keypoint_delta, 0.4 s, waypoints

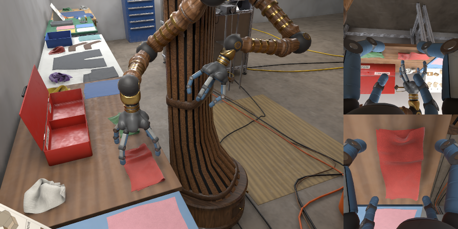R -171 662 866, 0 100 -1, 90 0 -43, 183, tips 0 -103 178, 102 0 179, 0 100 179, -102 0 179. L 121 549 1087, -52 82 -24, 82 41 -40, 100, tips 0 60 179, 60 0 179, 0 -59 179, -60 0 179. Base. Camera 1599, -2 51 86, 100 3 0

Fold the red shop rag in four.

R503507495513500493485500507t500510500i492500500m500495500r508500500 L501500500503502499496498502t500500500i500500500m500500500r500500500 B500500500
